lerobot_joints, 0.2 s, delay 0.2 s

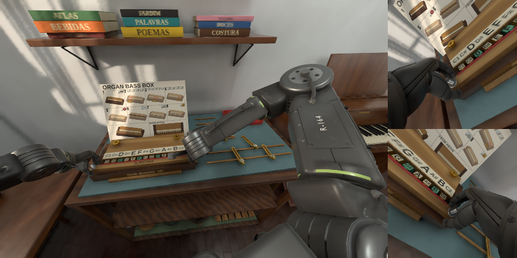R joints 116 42 -129 133 53 -74 115, 451 -159 76, -1 0 -100, 96 -27 -1, 28, tips 13 19 105, 20 59 106, 5 60 105, -8 34 55, -18 33 50. L joints 108 53 -122 109 64 -44 55, 554 206 75, 0 0 -100, -97 26 0, 29, tips 13 -19 105, 20 -60 105, 5 -60 105, -8 -34 55, -18 -33 50. Torso joints 620. Base. Head -24 40. Camera 132 -34 519, 70 -31 -64, -41 -91 0
{"right_j1.pos": 115.9, "right_j2.pos": 42.0, "right_j3.pos": -128.6, "right_j4.pos": 132.8, "right_j5.pos": 52.8, "right_j6.pos": -73.8, "right_j7.pos": 114.6, "right_grip.pos": 35, "right_thumb_x.pos": 12.5, "right_thumb_y.pos": 18.9, "right_thumb_z.pos": 104.6, "right_index_x.pos": 19.8, "right_index_y.pos": 58.9, "right_index_z.pos": 105.6, "right_middle_x.pos": 5.3, "right_middle_y.pos": 60.3, "right_middle_z.pos": 105.1, "right_ring_x.pos": -8.2, "right_ring_y.pos": 33.7, "right_ring_z.pos": 55.3, "right_little_x.pos": -17.8, "right_little_y.pos": 32.7, "right_little_z.pos": 49.7, "left_j1.pos": 108.3, "left_j2.pos": 53.3, "left_j3.pos": -122.1, "left_j4.pos": 109.0, "left_j5.pos": 63.7, "left_j6.pos": -43.6, "left_j7.pos": 54.6, "left_grip.pos": 36, "left_thumb_x.pos": 12.9, "left_thumb_y.pos": -18.7, "left_thumb_z.pos": 104.5, "left_index_x.pos": 19.6, "left_index_y.pos": -60.4, "left_index_z.pos": 105.1, "left_middle_x.pos": 5.4, "left_middle_y.pos": -60.3, "left_middle_z.pos": 105.0, "left_ring_x.pos": -8.0, "left_ring_y.pos": -34.0, "left_ring_z.pos": 55.2, "left_little_x.pos": -17.9, "left_little_y.pos": -32.9, "left_little_z.pos": 49.7, "t1.pos": 619.6, "forward.pos": 0.0, "left.pos": 0.0, "turn_left.pos": 0.0, "pan.pos": -24.0, "tilt.pos": 40.0}

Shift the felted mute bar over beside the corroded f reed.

{"right_j1.pos": 115.4, "right_j2.pos": 41.9, "right_j3.pos": -128.7, "right_j4.pos": 132.6, "right_j5.pos": 52.4, "right_j6.pos": -73.7, "right_j7.pos": 114.8, "right_grip.pos": 3, "right_thumb_x.pos": 14.4, "right_thumb_y.pos": 39.9, "right_thumb_z.pos": 98.8, "right_index_x.pos": 19.0, "right_index_y.pos": 46.7, "right_index_z.pos": 102.8, "right_middle_x.pos": 5.3, "right_middle_y.pos": 50.1, "right_middle_z.pos": 102.3, "right_ring_x.pos": -8.2, "right_ring_y.pos": 33.7, "right_ring_z.pos": 53.3, "right_little_x.pos": -17.8, "right_little_y.pos": 32.7, "right_little_z.pos": 47.7, "left_j1.pos": 108.2, "left_j2.pos": 53.3, "left_j3.pos": -122.1, "left_j4.pos": 108.8, "left_j5.pos": 64.1, "left_j6.pos": -43.2, "left_j7.pos": 53.8, "left_grip.pos": 4, "left_thumb_x.pos": 13.8, "left_thumb_y.pos": -36.3, "left_thumb_z.pos": 99.8, "left_index_x.pos": 18.8, "left_index_y.pos": -51.0, "left_index_z.pos": 103.5, "left_middle_x.pos": 5.5, "left_middle_y.pos": -51.0, "left_middle_z.pos": 102.4, "left_ring_x.pos": -8.0, "left_ring_y.pos": -34.0, "left_ring_z.pos": 52.2, "left_little_x.pos": -17.9, "left_little_y.pos": -32.9, "left_little_z.pos": 47.7, "t1.pos": 619.6, "forward.pos": 0.0, "left.pos": 0.1, "turn_left.pos": 0.0, "pan.pos": -23.9, "tilt.pos": 39.9}
